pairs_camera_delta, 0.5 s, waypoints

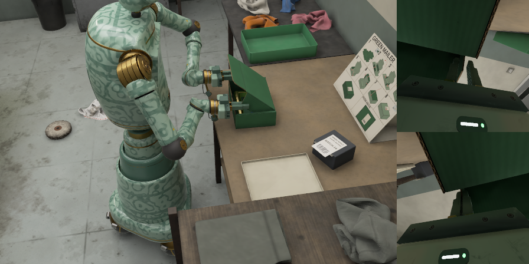R 202 -112 1871, 100 -4 2, -4 -68 73, 2. L 176 -267 2051, 99 -8 6, -10 -64 76, 20. Base. Camera 1282, -6 -75 -66

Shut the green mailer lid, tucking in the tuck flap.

R: position x=+0 y=+1 z=+0 rotation rx=+0.2 ry=+0.2 rz=+0.5 grip=-2 | L: position x=-15 y=-68 z=+30 rotation rx=+18.8 ry=+1.0 rz=+22.7 grip=+65 | base forward=+0 left=+0 turn_left=+0.0
